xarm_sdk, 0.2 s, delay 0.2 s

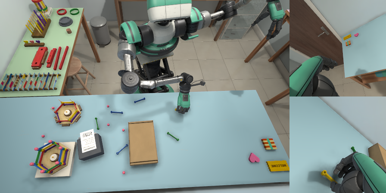R 501 -10 38, -1 0 -100, 93 -36 0, 17, tips 16 31 124, 21 62 125, 4 62 125, -12 64 122, -28 66 110. L 359 458 400, 1 0 -100, -100 0 -1, 96, tips 15 12 123, 21 -106 124, 4 -106 125, -13 -107 122, -28 -104 102. Base. Camera 768 -404 912, -44 19 -88, 37 93 1
right.set_servo_cartesian([500.6, -9.6, 37.8, -179.7, 0.3, 68.6])
right.set_gripper_position(148)
right.move_thumb(15.5, 30.7, 124.1)
right.move_index(21.1, 62.4, 125.0)
right.move_middle(3.5, 62.3, 124.7)
right.move_ring(-12.2, 63.6, 121.9)
right.move_little(-27.9, 65.9, 109.6)
left.set_servo_cartesian([359.5, 457.7, 399.7, -179.4, -0.1, -90.0])
left.set_gripper_position(850)
left.move_thumb(15.1, 12.0, 123.1)
left.move_index(21.1, -105.7, 124.2)
left.move_middle(4.0, -106.2, 125.3)
left.move_ring(-12.5, -106.9, 121.6)
left.move_little(-28.1, -104.4, 102.2)
base.move(0.0, 0.0, 0.0)

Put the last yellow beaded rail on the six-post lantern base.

right.set_servo_cartesian([502.3, -9.9, 31.0, -179.8, 0.1, 68.6])
right.move_thumb(15.7, 30.8, 124.1)
right.move_index(21.2, 62.4, 125.0)
right.move_middle(3.5, 62.4, 124.6)
right.move_little(-27.8, 65.7, 109.6)
left.set_servo_cartesian([359.3, 457.9, 399.8, -179.4, -0.1, -90.0])
